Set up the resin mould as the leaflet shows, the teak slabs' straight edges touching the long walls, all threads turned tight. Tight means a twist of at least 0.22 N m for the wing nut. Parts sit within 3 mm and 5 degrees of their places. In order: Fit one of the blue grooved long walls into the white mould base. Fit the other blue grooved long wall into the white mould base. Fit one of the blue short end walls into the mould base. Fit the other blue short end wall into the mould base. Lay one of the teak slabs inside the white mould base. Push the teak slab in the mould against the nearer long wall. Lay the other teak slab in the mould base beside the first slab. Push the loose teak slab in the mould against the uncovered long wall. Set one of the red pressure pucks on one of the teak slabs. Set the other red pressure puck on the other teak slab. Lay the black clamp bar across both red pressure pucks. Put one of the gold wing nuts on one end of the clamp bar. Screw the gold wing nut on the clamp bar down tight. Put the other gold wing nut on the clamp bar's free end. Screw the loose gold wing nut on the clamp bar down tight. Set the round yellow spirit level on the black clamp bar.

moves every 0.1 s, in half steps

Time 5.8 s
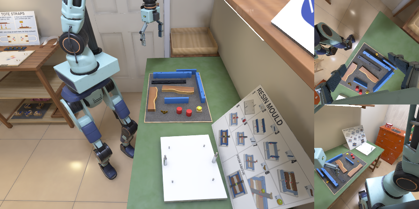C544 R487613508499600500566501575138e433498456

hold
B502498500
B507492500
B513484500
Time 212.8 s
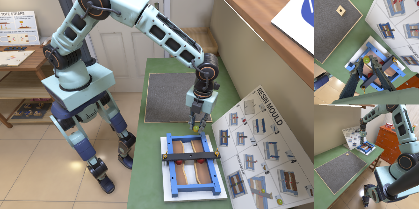C544 R533642362500600500584500446024e461526383

R469500398
R470500400
R473502410
R479512438498502501500
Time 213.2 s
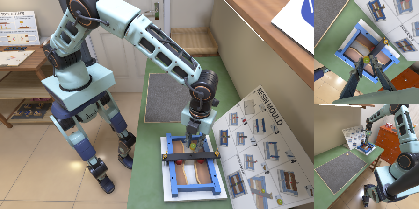C544 R527643342500600500584500446024e457529374

R491520471
R499516489
R501508497
hold
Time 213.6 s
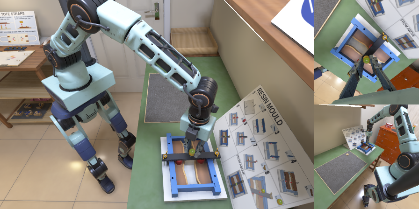C544 R526646340500600500584500445024e458531372

hold
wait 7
R499502498
R497506499503500501500
R497508499
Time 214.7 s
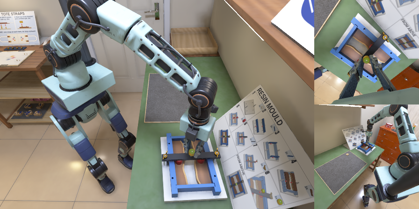C544 R526646340499600500584501445024e458531372

R497508499
R498508501
R498510501
R500510500
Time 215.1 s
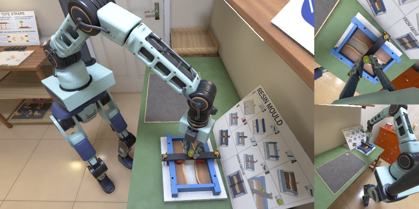C544 R526648340499600501584501445024e458532371

R500510500
R500510500
R500512500
R500508500
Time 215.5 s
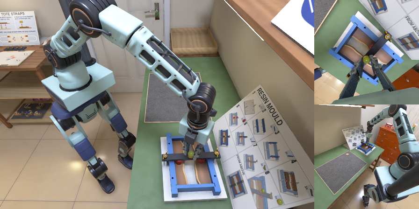C544 R526650340499600501584501445024e459533371

hold
R500502500
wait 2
R500502500501500502514
hold
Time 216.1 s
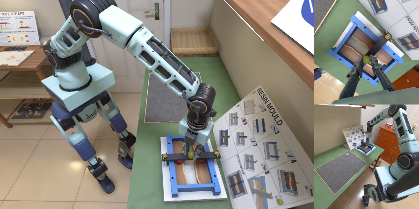C544 R526650340499600501584501445024e459533371

hold
hold
hold
hold
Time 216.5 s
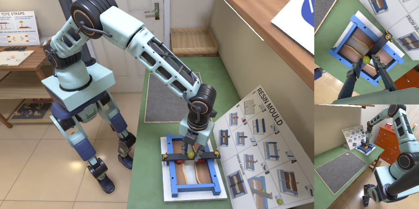C544 R526651340499600501584502445038e459533371

R500488500
R500468500
R500446500
R500432500
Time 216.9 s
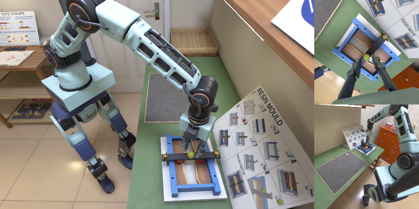C544 R526642340499600501584501445038e458530372

R500432500
R500448500
R500472500
R500488500
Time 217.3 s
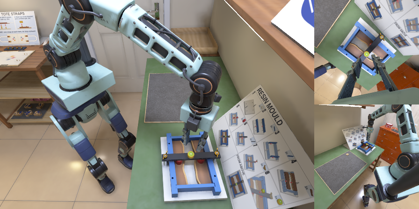C544 R526633340499600501584502445038e455526374

R500498500
hold
hold
hold
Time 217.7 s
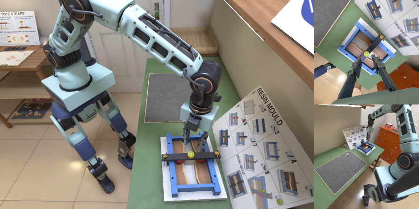C544 R526633340499600501584502445038e455526374

hold
hold
hold
